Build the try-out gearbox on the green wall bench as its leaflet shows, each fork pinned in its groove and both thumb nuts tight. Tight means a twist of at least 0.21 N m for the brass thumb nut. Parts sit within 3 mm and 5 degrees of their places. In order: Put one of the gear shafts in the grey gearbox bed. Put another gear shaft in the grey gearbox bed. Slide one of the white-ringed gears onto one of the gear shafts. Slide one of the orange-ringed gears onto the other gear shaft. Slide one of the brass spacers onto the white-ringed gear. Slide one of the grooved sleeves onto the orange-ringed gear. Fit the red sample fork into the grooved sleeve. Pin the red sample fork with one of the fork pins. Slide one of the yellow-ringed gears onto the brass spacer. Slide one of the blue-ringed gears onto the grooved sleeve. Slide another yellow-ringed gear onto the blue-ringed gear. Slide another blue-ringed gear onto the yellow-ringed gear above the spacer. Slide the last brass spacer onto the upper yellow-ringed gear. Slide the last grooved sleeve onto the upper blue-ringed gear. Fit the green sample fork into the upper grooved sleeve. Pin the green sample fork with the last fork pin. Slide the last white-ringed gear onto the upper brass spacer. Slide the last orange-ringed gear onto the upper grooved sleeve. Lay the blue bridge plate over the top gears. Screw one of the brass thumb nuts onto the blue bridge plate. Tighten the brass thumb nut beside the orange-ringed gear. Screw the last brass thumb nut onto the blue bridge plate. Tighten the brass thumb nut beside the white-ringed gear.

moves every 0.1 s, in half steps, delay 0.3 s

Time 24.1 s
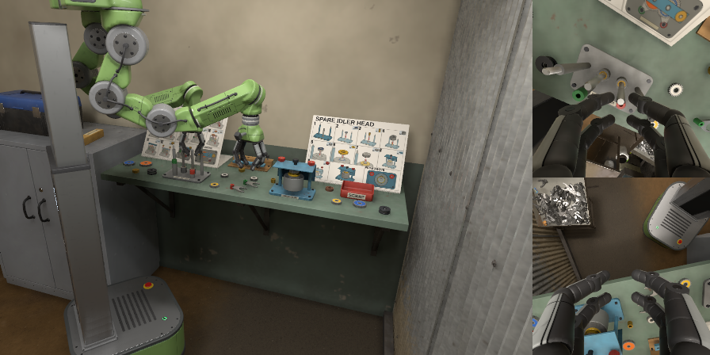C522 R490612562500600500412500547029t518477647i518522646m482522646r482477646e418571547 L426625630498600500599502515019t518517647i518482647m482483647r482516647e351577626

L510450504501494499500
L529454504500484500500
L550476507500474500500
L563494508500468500500
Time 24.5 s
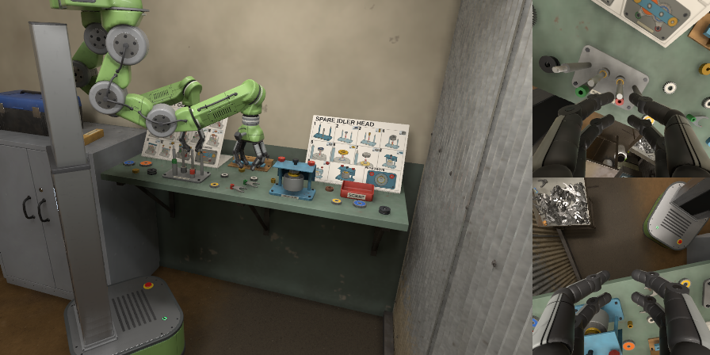C522 R490612562500600500412500547029t518477647i518522646m482522646r482477646e418571547 L427619630500600500599500516022t518519647i518481647m482481647r482519647e351575626

L566500508500466500500
L561504510500464500500
L556512510501464499500
L550520507500464497500
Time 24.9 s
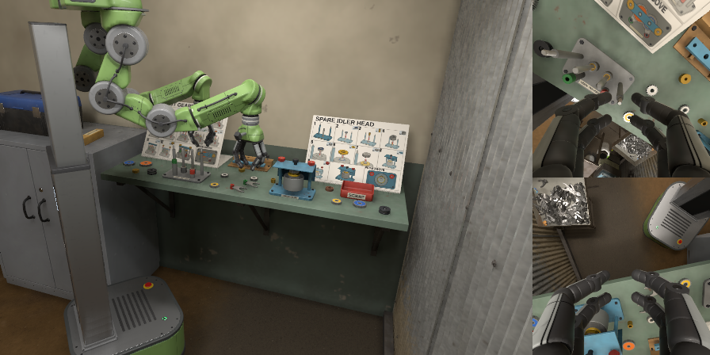C522 R490612562500600500412500547029t518477647i518522646m482522646r482477646e418571547 L438615632500600500594500535026t518521647i518479647m482478647r482521647e362573627

L543530506500466497500
L536542505500466497500
L530552506500464497500
L526558504500464497500
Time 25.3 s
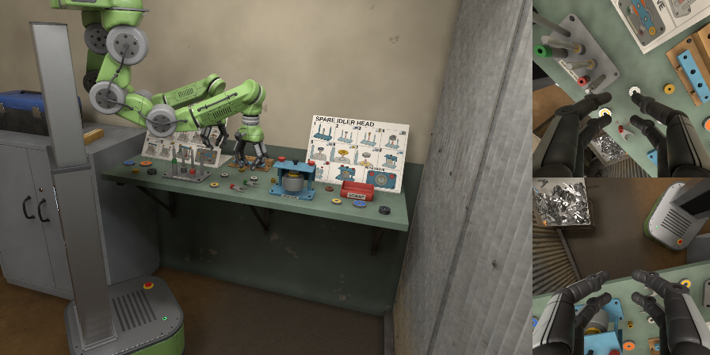C522 R491612561500600500412500547029t518477647i518522646m482522646r482477646e418571547 L451618633499600500581501559027t518521647i518479647m482478647r482521647e375574628

L521560503501466499500
L514560502501472499500
L510558501500482497500
L504548501500490497500
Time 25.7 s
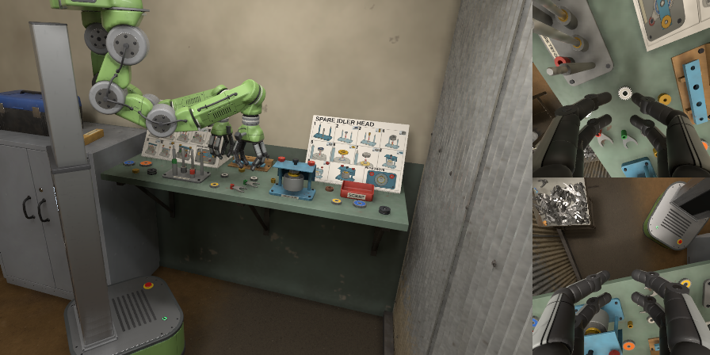C522 R491612562500600500412500547029t518477647i518522646m482522646r482477646e418571546 L459631635499600500560501580027t518521647i518479647m482478647r482521647e383579629

L499530501
L496518502
L497508500
L497504500
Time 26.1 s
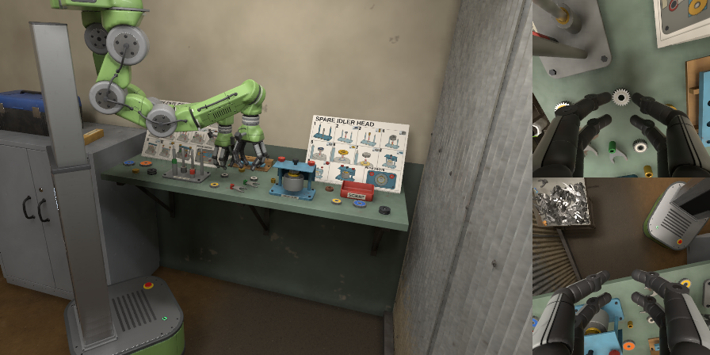C522 R491612561500600500412500547029t518477647i518522646m482522646r482477646e418571546 L461641635499600500552500585027t518521647i518479647m482478647r482521647e384582629

hold
hold
hold
L497508500
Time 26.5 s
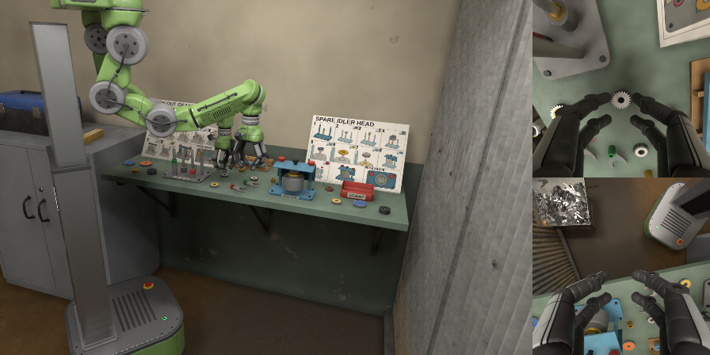C522 R490612561500600500412500547029t518477647i518522646m482522646r482477646e418571546 L461643635500600500553500585027t518521647i518479647m482478647r482521647e384582629

L497520500
L497530500
L497534500t500496500i500504500m500503500r500497500
L497526500t500494500i500506500m500509500r500495500
L496516499t500494500m500507500r500495500
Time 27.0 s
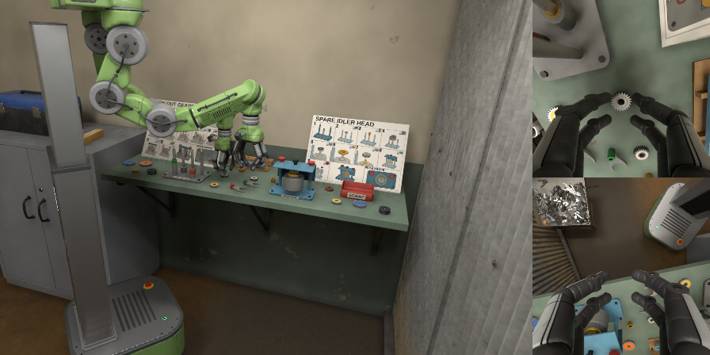C522 R490612561500600500412500547029t518477647i518522646m482522646r482477646e418571546 L460646635500600500553500585027t518521647i518479647m482478647r482521647e384583629

L497508500t500494500i500506500m500505500r500494500
Lt500495500i500506500m500505500r500495500
Lr500495500
Lt500496498i500506498m500506498r500495498
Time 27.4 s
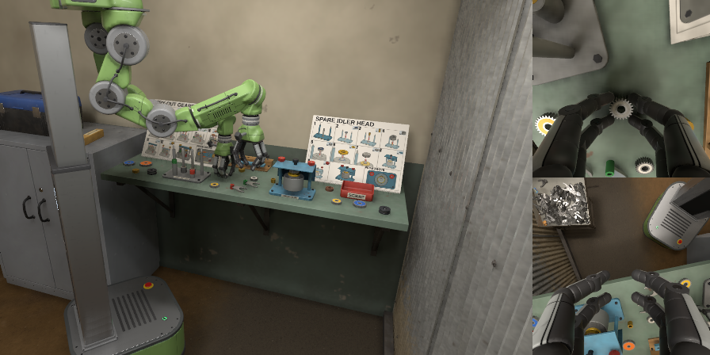C522 R491612561500600500412500547029t518477647i518522646m482522646r482477646e418571546 L460651635500600500553500585016t518516647i518483647m482485647r482517647e384584629

Lt500493496i500510495m500510495r500491495
Lt500492496i500511495m500512495r500489495
L497500500i500510495m500511495
L497488500t500493497i500510496m500511496r500490496
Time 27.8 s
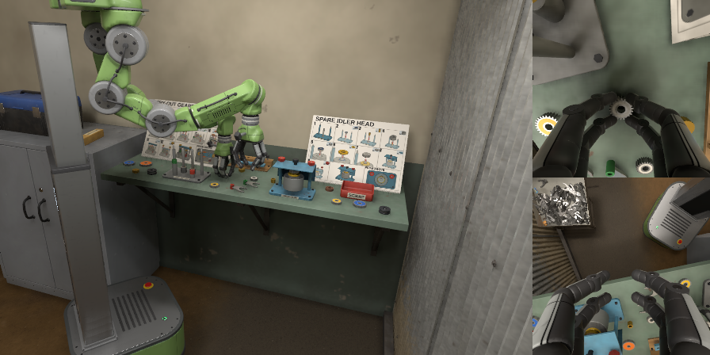C522 R490612561500600500412500547029t518477647i518522646m482522646r482477646e418571547 L460651635500600500553500585009t519512647i518487647m482487647r482513647e384584629

L500472500
L510448501500496500500t499492497i500510496r500490496
L523432502500494500500
L537434504500492500500
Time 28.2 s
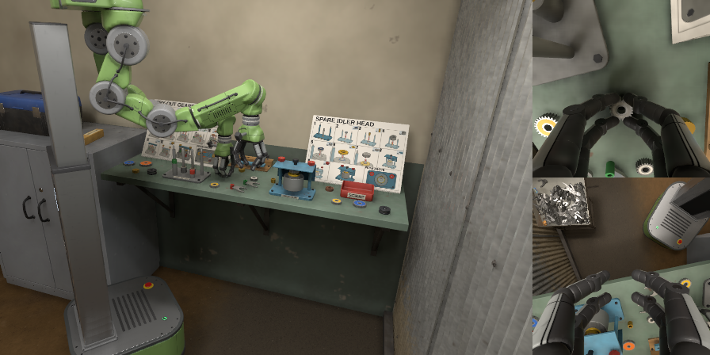C522 R491612562500600500412500547029t518477647i518522646m482522646r482477646e418571546 L461650635500600500553500585004t519510645i518490645m482491645r482511645e384583629

L544448505500492500500
L534474504500494500500
L520494502500496500500
hold
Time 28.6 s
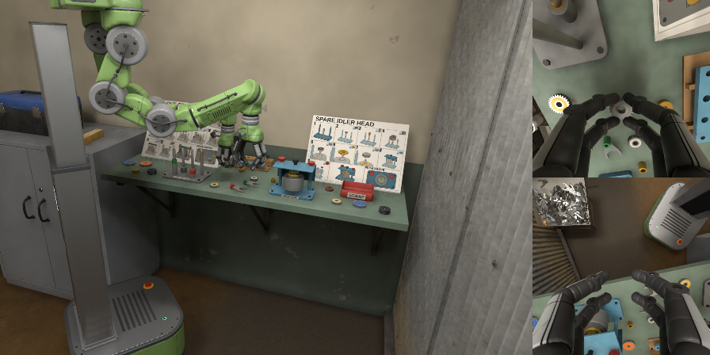C522 R490612561500600500412500547029t518477647i518522646m482522646r482477646e418571547 L467637635500600500548500587003t519509645i518490645m482491645r482510645e391577629

hold
hold
hold
hold
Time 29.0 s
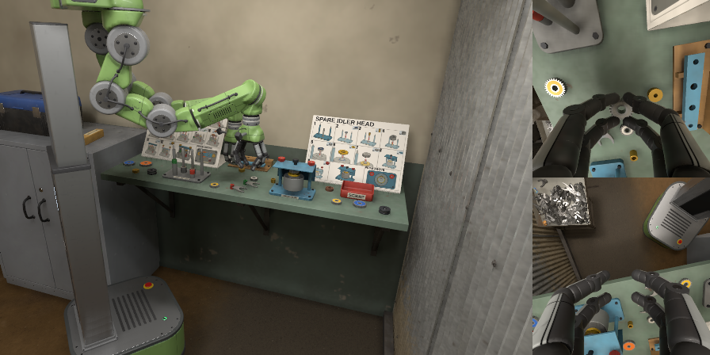C522 R491612562500600500412500547029t518477647i518522646m482522646r482477646e418571546 L471635636500600500546500589003t519509645i518490645m482491645r482510645e394576630

B499498506
B496494517
B494490530
B492486541
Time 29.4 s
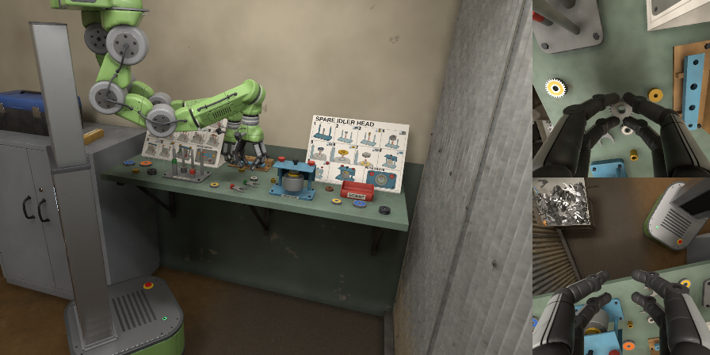C522 R490612561500600500412500547029t518477647i518522646m482522646r482477646e418571546 L471635635500600500546500589003t519509645i518490645m482491645r482510645e394576630

B490482550
L499498499 B488479559
B486477567
B486475573
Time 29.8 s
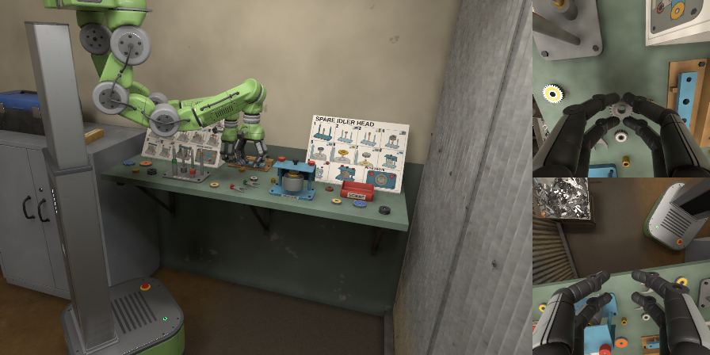C522 R491612570500600500407500537029t518477647i518522646m482522646r482477646e421571547 L464635642500600500537500593003t519509645i518490645m482491645r482510645e387576627

Li501510496m501510495r501490496 B486474576
Lt498493497i501510496m501510495r501490496 B485473577
Li501510496m501510495r501490496 B485474575
Li501510496m501509496r501490496 B486475573
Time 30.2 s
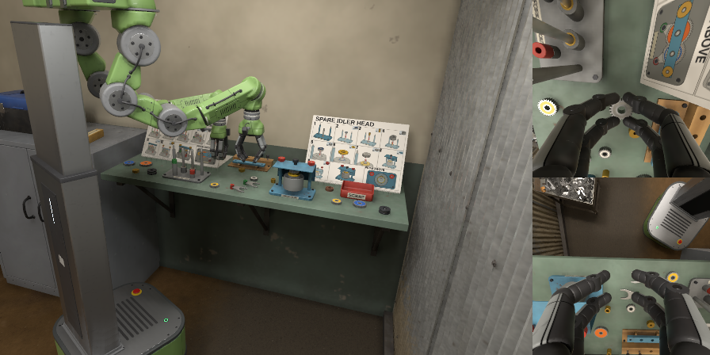C522 R490612586500600500402500517029t518477647i518522646m482522646r482477646e426571550 L449635651500600500517500599003t519509645i518490645m482491645r482510645e376576620

Li501510496m501510496r501491496 B487476569
Li501510496m501510496r501491496 B488478562
Li501510496m501510496r501491497 B489481554
Li501510496m501510496r501491497 B491485544
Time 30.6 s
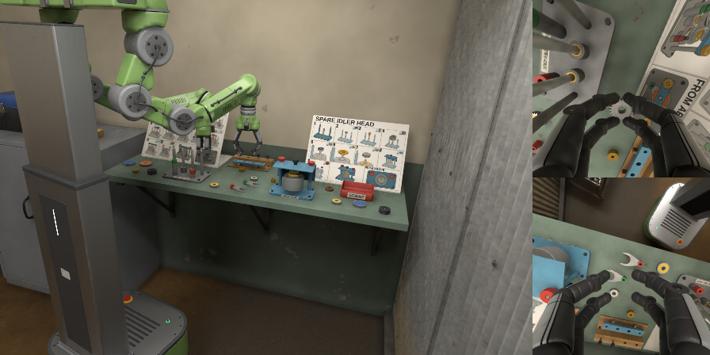C522 R486612601500600500400500497029t518477647i518522646m482522646r482477646e430571553 L432635656500600500497500600004t519510646i518490645m482491645r482510645e368576614

Li502510496m502510496r502491497 B494489533
Li502510496m502510495r502491496 B496493521
Li502509496m502510495r502491496 B498497510
Li502509496m502510495r502492496
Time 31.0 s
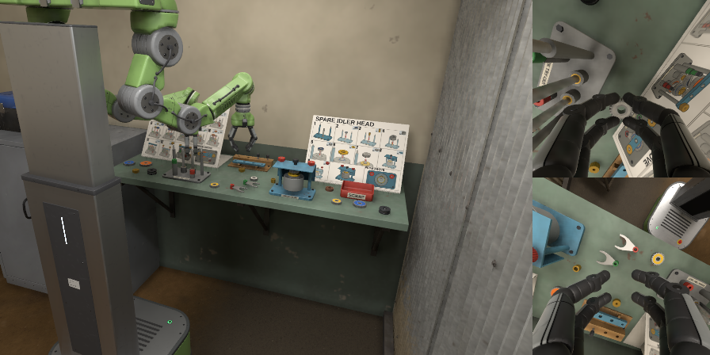C522 R480612614500600500402500479029t518477647i518522646m482522646r482477646e434571557 L417635659500600500479500598004t519510646i518490645m482491645r482510645e361576605

Li502509496m502509496r502492496
Li502510496m502510496r502491496
Li502510496m502510495r502491496
Li502510496m502510495r502491496
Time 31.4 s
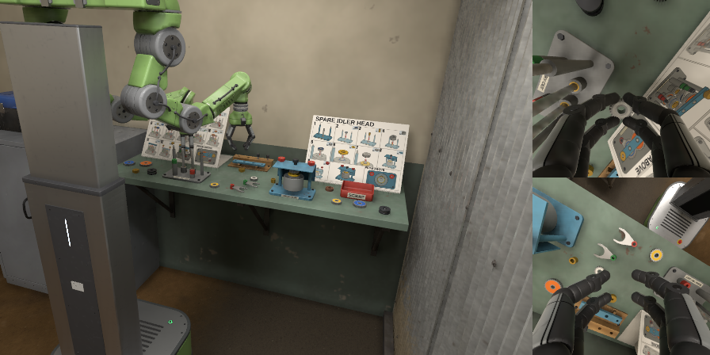C522 R478612616500600500403500477029t518477647i518522646m482522646r482477646e434571557 L415635659500600500476500597004t519510646i518490645m482491645r482510645e361576604

Li502510496m502510495r502491496
Li502510496m502510496r502491497
Li502510496m502510496r502491497
Li502510496m502510496r502491497
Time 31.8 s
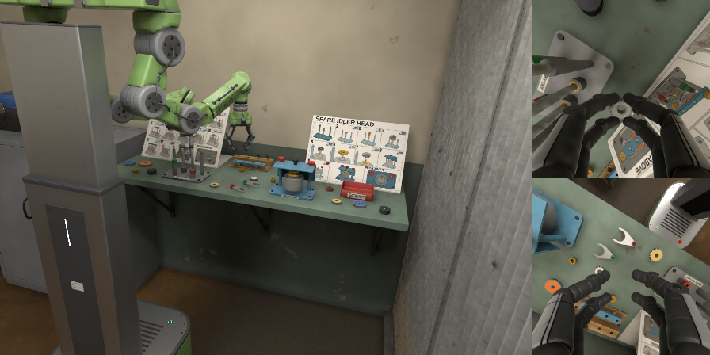C522 R478612616500600500403500477029t518477647i518522646m482522646r482477646e434571557 L415635659500600500476500597004t519510646i518490645m482491645r482510645e361576604

L498496498i502510496m502510496r502491496
L498484498i502510496m502510496r502491496
L498468496i502510496m502510496r502491496
L500446486i502510496m502510495r502491496
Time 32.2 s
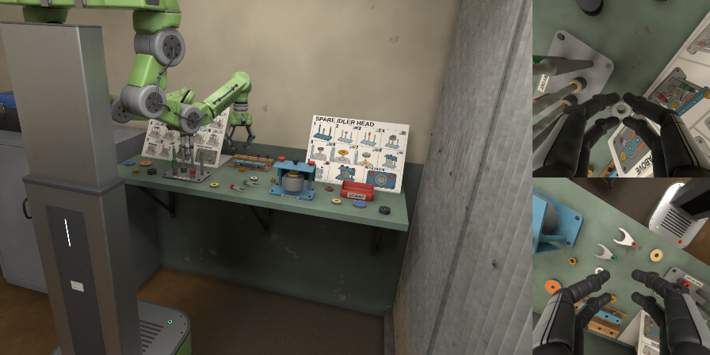C522 R478612616500600500403500477029t518477647i518522646m482522646r482477646e434571557 L415635659500600500476500597004t519510646i518490645m482491645r482510645e361576604

L505430471500498500500i502510496m502510495r502491496
L510430448500494500500i502510496m502510495r502491496
L516438430498490500500i502510496m502510496r502491496
L517452425498490500500i502510496m502510496r502491496
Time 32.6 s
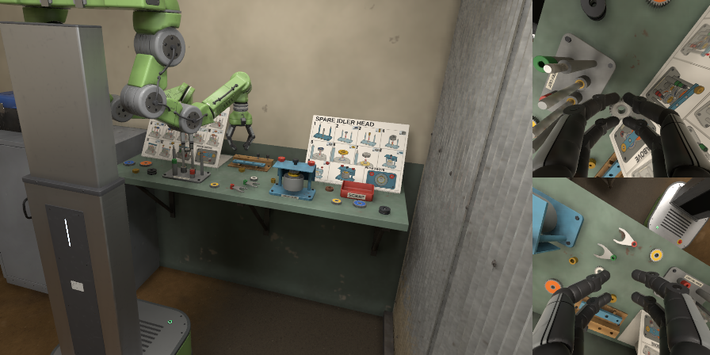C522 R478612616500600500403500477029t518477647i518522646m482522646r482477646e434571557 L415629658500600500476500597004t519510646i518490645m482491645r482510645e361575603

L515466436498492500500i502510496m502510496r502491496
L507488459i502510496m502510495r502491496
L502506482498498502500i502510496m502510495r502491496
L499512494i502510496m502510495r502491496
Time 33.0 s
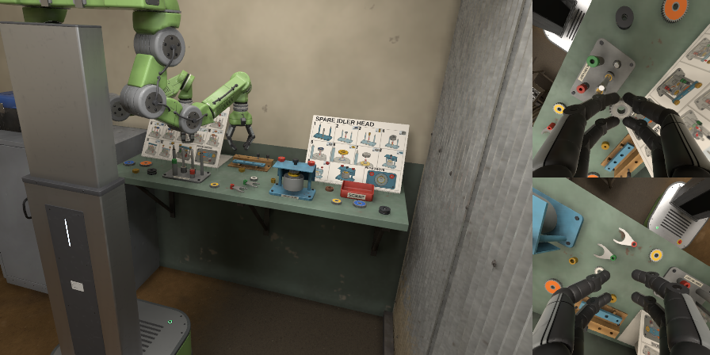C522 R478612616500600500403500477029t518477647i518522646m482522646r482477646e434571557 L418616645501600501471500596004t519510646i518490645m482491645r482510645e360573597

L498506498i502510496m502510496r502491496
Li502510496m502510496r502491496
L498500498i502510496m502510496r502491496
Li502510496m502510496r502491496
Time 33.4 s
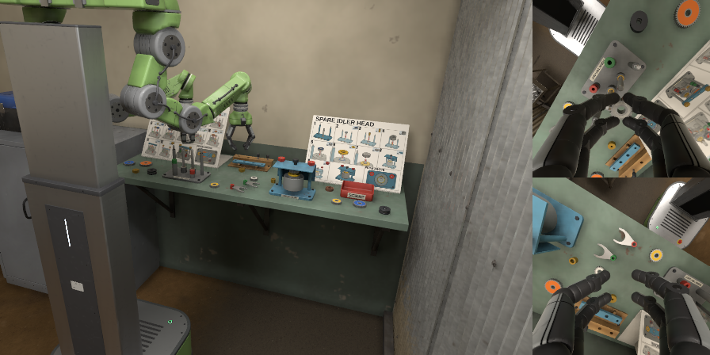C522 R478612616500600500403500477029t518477647i518522646m482522646r482477646e434571557 L420616640500600500469500595004t519510646i518490645m482491645r482510645e360573595

Li502510496m502510496r502491496
Li502510496m502510496r502491496
Li502510496m502510496r502491496
L496498498t498492496i502510496m502510495r502492496
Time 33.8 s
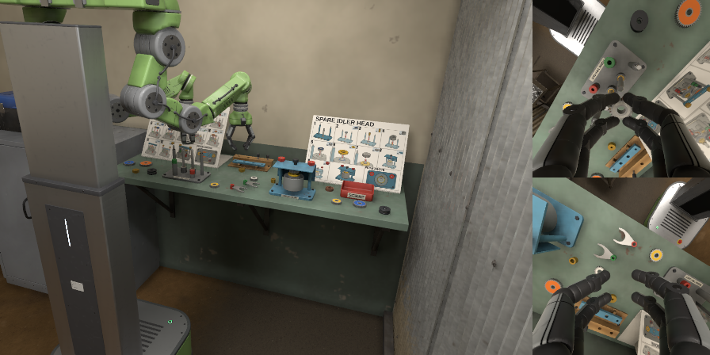C522 R478612616500600500403500477029t518477647i518522646m482522646r482477646e434571557 L420616640500600500469500595004t519510646i518490645m482490645r482510645e360573595

L489498495i502510496m502510495r502492496
L483498492i502510496m502510495r502492496
L479498490i502510496m502510496r502491497
L477500491i503510496m502510496r503492497
L481504492i503510496m503510496r503492497
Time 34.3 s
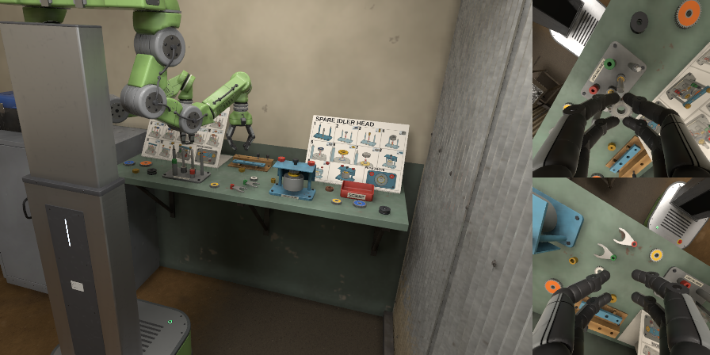C522 R478612616500600500403500477029t518477647i518522646m482522646r482477646e434571557 L419616639500600500469500595004t519509645i518490645m482490645r482510645e360574594

L487508493i503510496m503511496r503491497
L494512497i503510496m503511496r503491497
L496514496i503510496m503511495r503491496
L498512498i503510496m503511495r503491496
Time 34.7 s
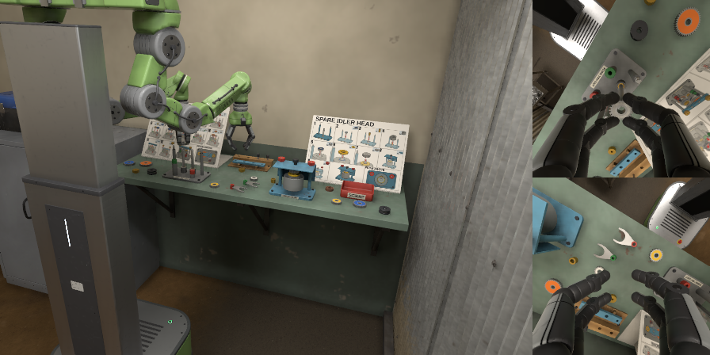C522 R478612616500600500403500477029t518477647i518522646m482522646r482477646e434571557 L415617638500600500469500595003t519509645i518490645m482490645r482510645e356575592

L498512498i503510496m503511495r503491496
L498512498i503510496m503511495r503492496
L498510498i503510496m503511495r503492496
L498506498i503510496m503511495r503492496
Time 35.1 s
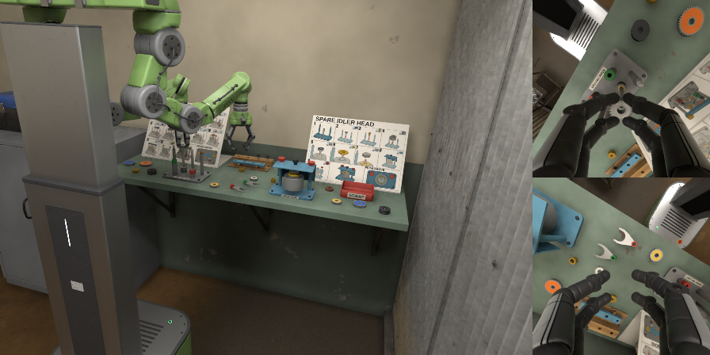C522 R478612616500600500403500477029t518477647i518522646m482522646r482477646e434571557 L414620637500600500469500595003t519509645i518490645m482490645r482510645e356577592

Li503510496m503511495r503491496
Li503510496m503511495r503491496
Li503510496m503511495r503492496
L498500498i503510496m503511495r503492496
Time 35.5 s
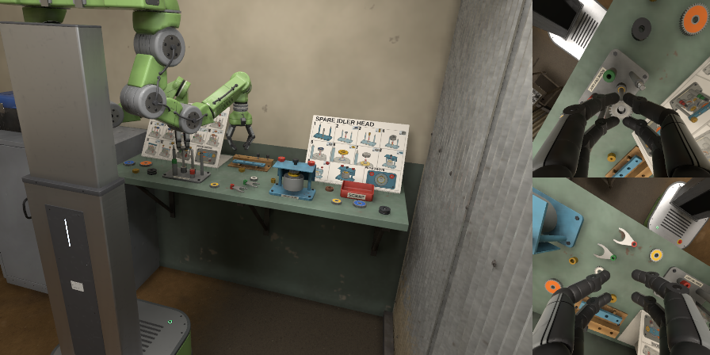C522 R478612616500600500403500477029t518477647i518522646m482522646r482477646e434571557 L414622637500600500469500595003t519509645i518490645m482490645r482510645e355578591

L498510498i503510496m503511495r503492497
L498522498i503510496m503511496r503492497
L498538498i503510496m503511495r503492497
L498548500i503510496m503511495r503491496
L496552498i503510496m503511495r503491496
L498552498i503510496m503510495r503491496
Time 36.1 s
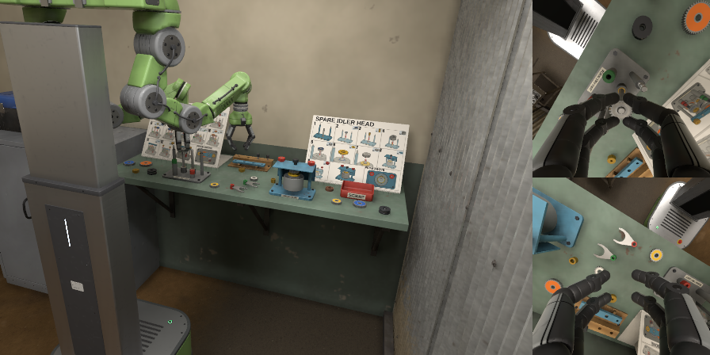C522 R478612616500600500403500477029t518477647i518522646m482522646r482477646e434571557 L414626637500600500469500595003t519509645i518490645m482491645r482510645e355580591

L498546498i503510496m503510495r503491496
L498536498i503510496m503510495r503491497
L498524498i503510496m503511495r503492497
L498514498t499494497i502508497m502509496r502493497
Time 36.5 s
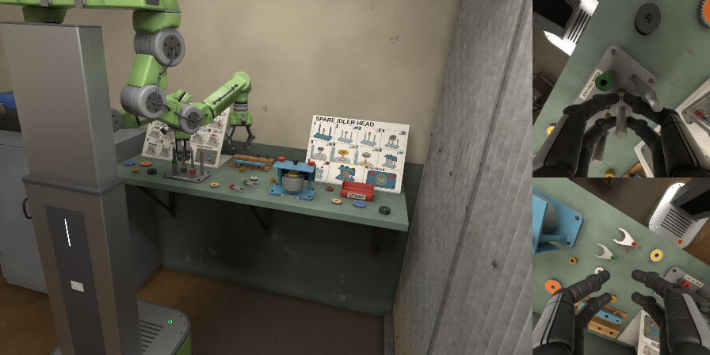C522 R478612616500600500403500477029t518477647i518522646m482522646r482477646e434571557 L414637637499600499469500595003t519509645i518490645m482491645r482510645e354583590

L498506498t500498499i501503499m501503499r501497499
Lt500501500i500499500m500499500r500501500
Lt500501500i500499500r500501500
Lt499502500i500498500m500498500r500502500
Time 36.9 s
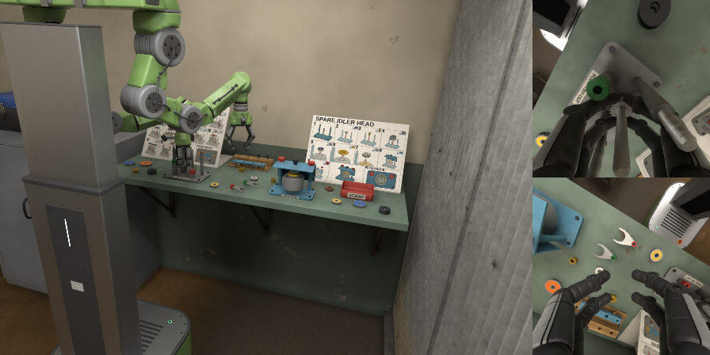C522 R478612616500600500403500477029t518477647i518522646m482522646r482477646e434571557 L414642637500600500469500595004t519510645i518490645m482491645r482510645e354585590

Lt499502500i500498500m500498500r500502500
Lt499504500i500496500m500496500r500504500
Lt500504500i500496500m500496500r500504500
Li500496500m500496500r500504500
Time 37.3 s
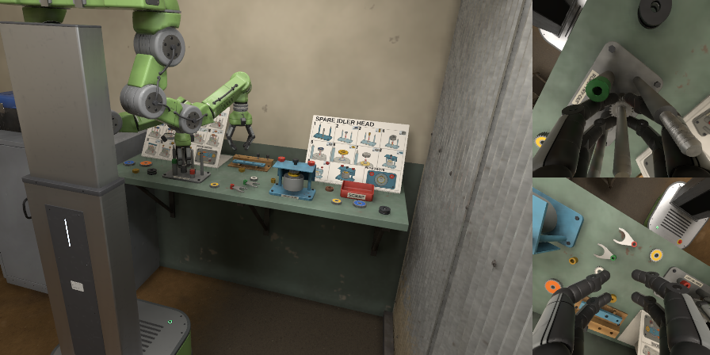C522 R478612616500600500403500477029t518477647i518522646m482522646r482477646e434571557 L414642637500600500469500595007t519512646i518488645m482489645r482512645e354585590

Li500499500m500498500r500502500
Lt500501500i500499500
Lt500502501i500499501m500498501r500501501
Li500498501
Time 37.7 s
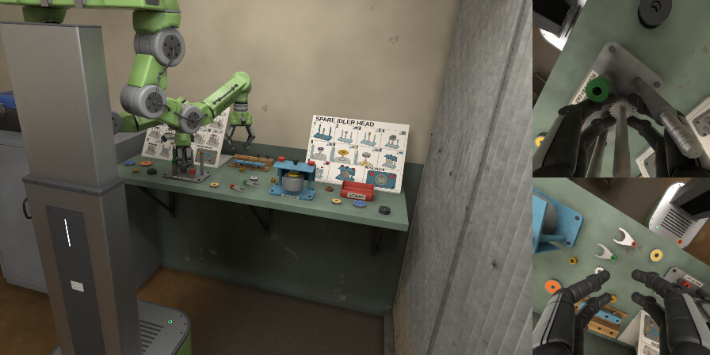C522 R478612616500600500403500477029t518477647i518522646m482522646r482477646e434571557 L414642637500600500469500595016t519516646i518484645m482484645r482517645e354585590

Lm500498501r500501501
Lt500501500
L498498500r500501500
L498484500
L498466498m500499500
L498442498
L496420498
L496410498
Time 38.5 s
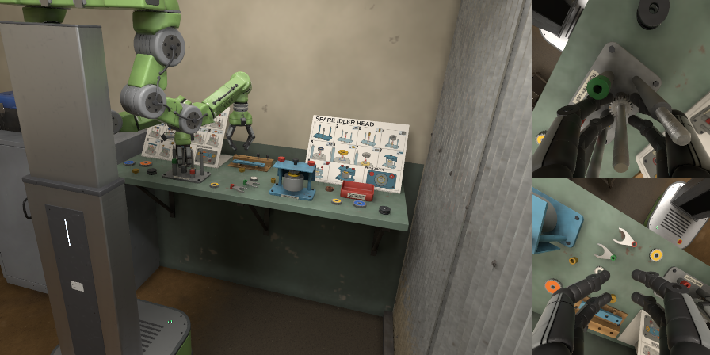C522 R478612616500600500403500477029t518477647i518522646m482522646r482477646e434571557 L414640637500600500469500595021t519519646i518482646m482482646r482519646e354584590

L494410499t500503500i500497500m500497500r500503500
L470432500t500508500i500491500m500492500r500508500
L440458501500502500500t500514500i500486500m500486500r500513500
L415490510500504500500t500515500i500484500m500485500r500515500
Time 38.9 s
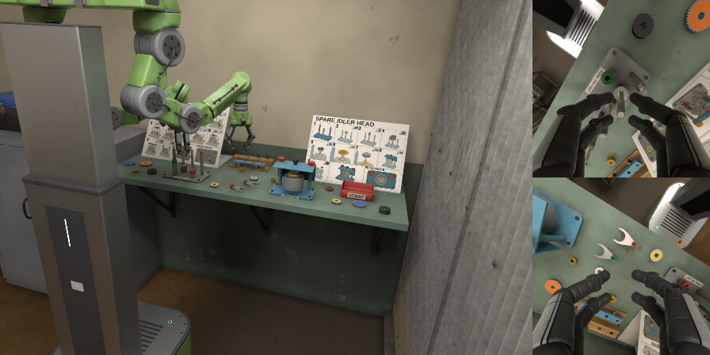C522 R478612616500600500403500477029t518477647i518522646m482522646r482477646e434571557 L414621637500600500469500595022t519519646i518481646m482481646r482519646e355578591

L401516518498504502500
L403536532498504502500
L415548546500504502500m500497500
L422556554500504502500
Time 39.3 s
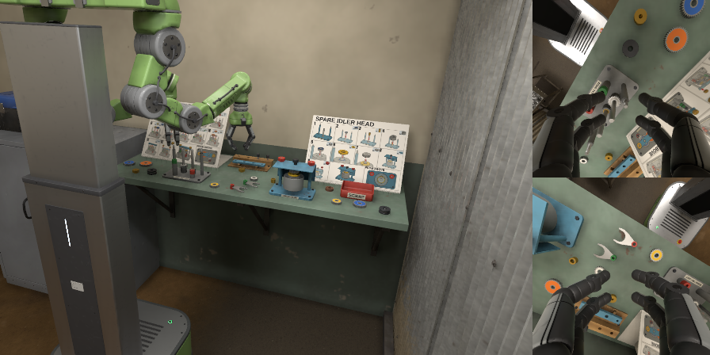C522 R478612616500600500403500477029t518477647i518522646m482522646r482477646e434571557 L398617640501600500471500596053t519535646i518466647m482466646r482534646e345578587

L426556553500504502500
L426556553502504500500
L426554553502504500500
L433548546502504500500
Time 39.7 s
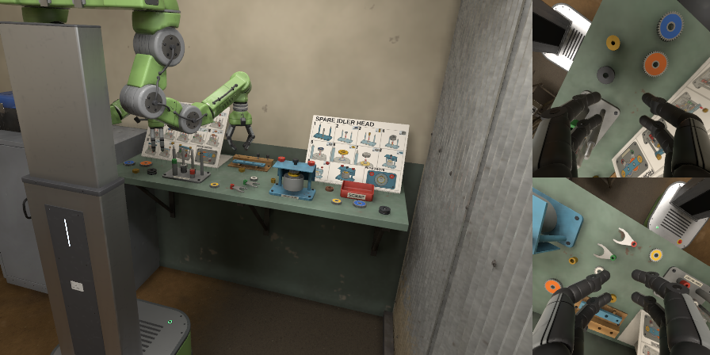C522 R478612616500600500403500477029t518477647i518522646m482522646r482477646e434571557 L382627649500600499473501596057t519536646i518464646m482464646r482536646e340582587

L444542537
L465532524502502502500
L483520512
L494512501
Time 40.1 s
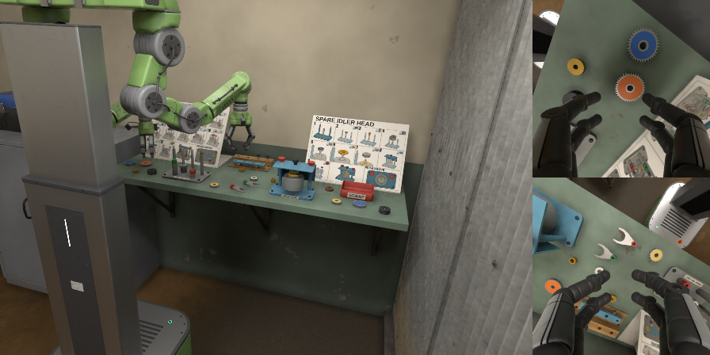C522 R478612616500600500403500477029t518477647i518522646m482522646r482477646e434571557 L368639660501600499476501597057t519536646i518463646m482464646r482536646e337585590

L498506498
hold
hold
L500510496
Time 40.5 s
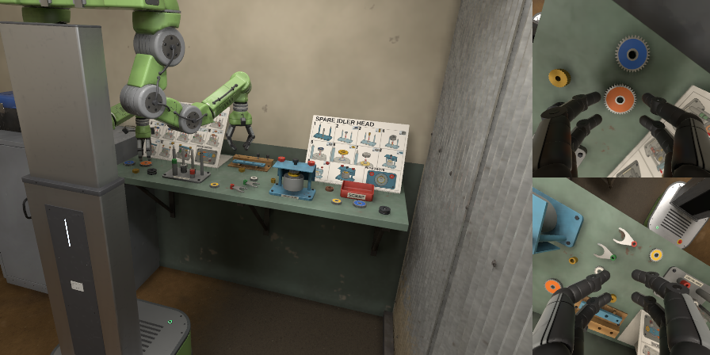C522 R478612616500600500403500477029t518477647i518522646m482522646r482477646e434571557 L364643663500600500477500597057t519536646i518463646m482464646r482536646e336586591

L499522494
L500530496
L500532496t500497500i500503500m500503500r500498500
L498526496t500492500i500508500m500508500r500495500
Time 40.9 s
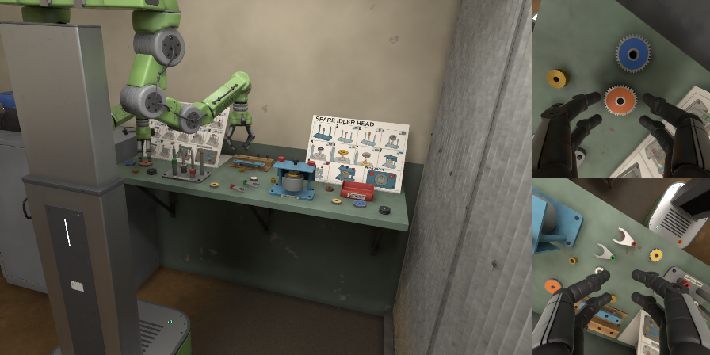C522 R478612616500600500403500477029t518477647i518522646m482522646r482477646e434571557 L364645662500600500477500597057t519536646i518463646m482464646r482536646e336586591

L498518498t500495500i500510500m500510500
Lt500495500i500505500m500505500r500495500
Lt500496500i500505500m500505500r500496500
L498506498t499500500r500496500
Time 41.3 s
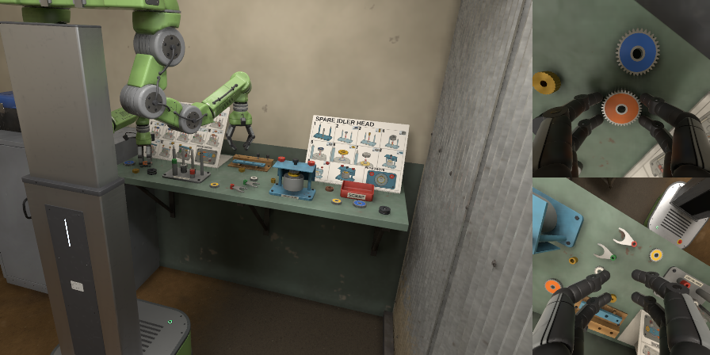C522 R478612616500600500403500477029t518477647i518522646m482522646r482477646e434571557 L364651662500600500477500597046t519531646i518468646m482469646r482533646e335588591

Lt500499500i500501500m500501500r500499500
L498504498t500493498i500510498m500511498r500491498
L498492498t500485496i500520494m500520494r500481495
L504478498t500480494i500527491m500528491r500474492
L530454498r500476492
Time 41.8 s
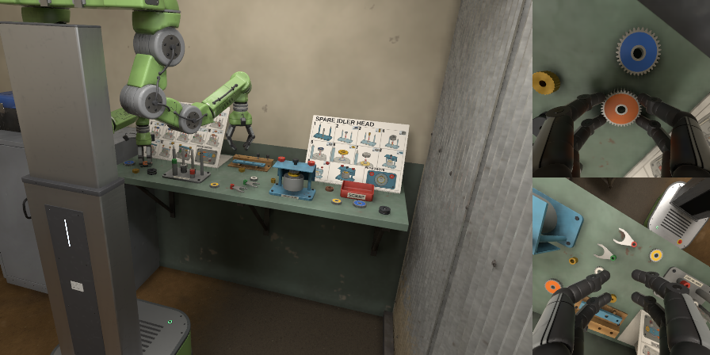C522 R478612616500600500403500477029t518477647i518522646m482522646r482477646e434571557 L364651662500600500477500597044t518530647i518470646m482470646r482530646e336588591

L556438495500502500500i500523493m500525492r500477493
L574428495500504500500t499484495i500521494m500523493r500479494
L582428494t499485495i500519494m500521493r500481494
L584428494500504500500t499486496i500518495m500520494r500482495
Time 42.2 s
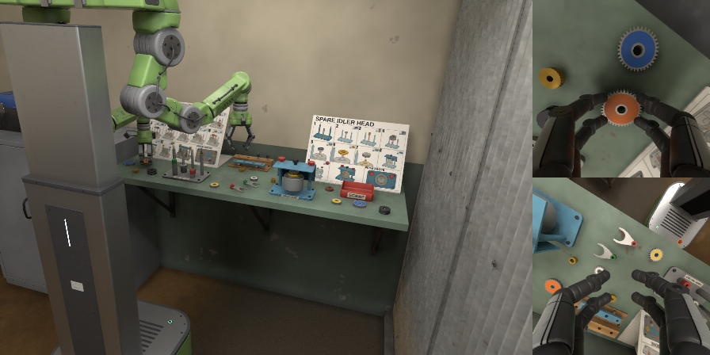C522 R478612616500600500403500477029t518477647i518522646m482522646r482477646e434571557 L367647662500600500477500597038t519528646i518473645m482473646r482527646e336587591

L584430492t499487496i500517495m500519494r500483495
Re500502502 L585434486500502498500r500484495e543460523
L586440476500504498500i500516495m500518494
L587446466m500518495
